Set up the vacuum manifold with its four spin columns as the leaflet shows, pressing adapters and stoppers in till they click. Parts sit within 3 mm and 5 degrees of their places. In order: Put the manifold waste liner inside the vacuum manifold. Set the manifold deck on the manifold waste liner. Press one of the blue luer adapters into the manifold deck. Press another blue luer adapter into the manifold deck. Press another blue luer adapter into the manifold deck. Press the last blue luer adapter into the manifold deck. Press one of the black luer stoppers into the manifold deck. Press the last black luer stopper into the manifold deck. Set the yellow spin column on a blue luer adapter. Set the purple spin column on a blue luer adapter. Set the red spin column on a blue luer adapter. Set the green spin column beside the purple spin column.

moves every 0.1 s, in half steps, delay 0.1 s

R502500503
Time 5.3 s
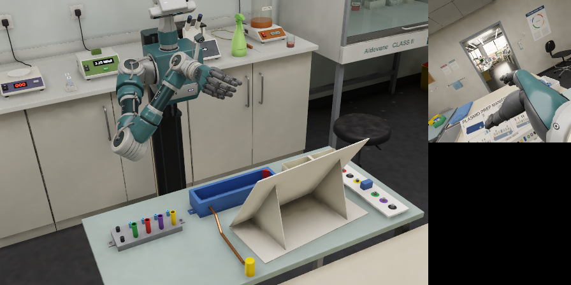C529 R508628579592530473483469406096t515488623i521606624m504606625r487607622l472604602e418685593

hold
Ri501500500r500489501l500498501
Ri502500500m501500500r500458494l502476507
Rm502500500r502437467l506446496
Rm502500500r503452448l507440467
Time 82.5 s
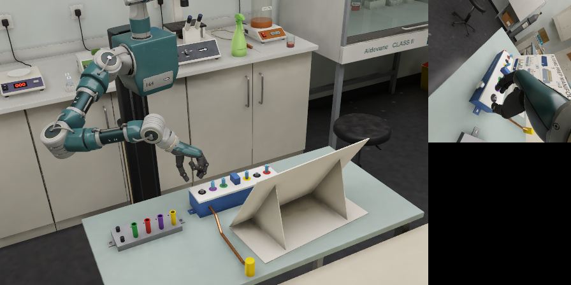C529 R469706571512597479590498543030t515525624i524569625m507570626r490540566l479539559e366672581

R402512455497500499500
R403512453
R403514453497500499500
R405516452
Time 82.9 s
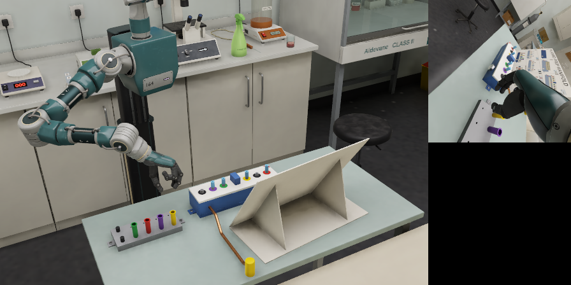C529 R448709561513597477590498543030t515525624i524569625m507570626r490540566l479539559e347664587

R406518451
R406520451498502501500
R410522449497502499500
R411526448497500499500
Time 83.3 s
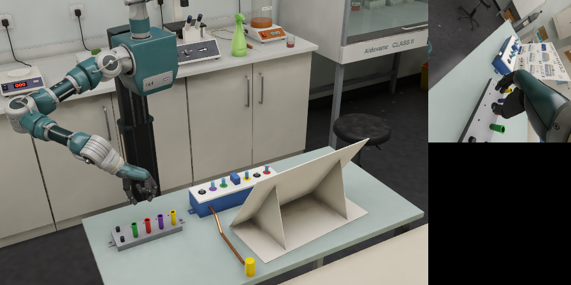C529 R426714548513596476591498542030t515525624i524569625m507570626r490540566l479539559e335652593

R423528448
R437530451498500501500
R461530460498500501500e505508497
R481526472e510518494
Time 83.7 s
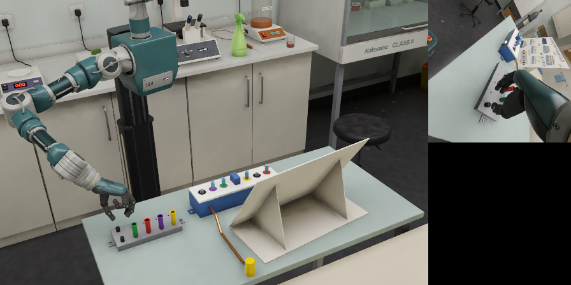C529 R413720538513596475591499542030t515525624i524569625m507570626r490540566l479539559e333650594

R495514487
hold
hold
hold
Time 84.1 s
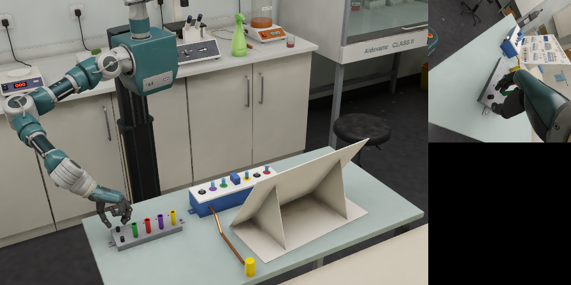C529 R412722535513596475591499542030t515525624i524569625m507570626r490540566l479539559e334653594

R501498502
hold
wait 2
R500510504t500504500i500495500m500494500
R500522504498500501500
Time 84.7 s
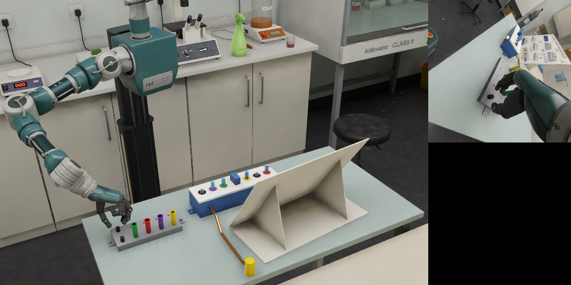C529 R412722535513596474591499542030t515525624i524569625m507570626r490540566l479539559e335653594

R500526504t500504500i500495500m500494500
R502520503t500504500i500495500m500494500
R501512502t500504500i500495500m500494500
Rt500504500i500495500m500494500
